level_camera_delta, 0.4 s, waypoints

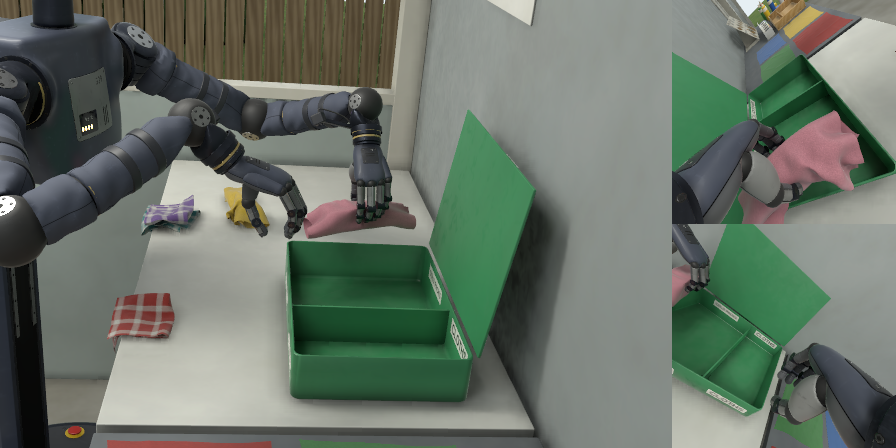R -56 540 1233, 17 99 1, 98 -17 8, 26, tips 15 26 124, 21 67 125, 4 67 125, -12 67 122, -28 69 109. L 99 644 1587, -2 100 8, -20 -8 98, 48, tips 16 -11 125, 21 -74 126, 4 -73 125, -13 -72 122, -28 -69 109. Base. Camera 832, 3 39 92, 100 -8 0

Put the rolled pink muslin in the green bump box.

R499500499500500500499t500500500i501500500m500499500r500500500l500500500 L510512446500511499486t500475496i500513498m500507498r500503499l500500500 B500500500
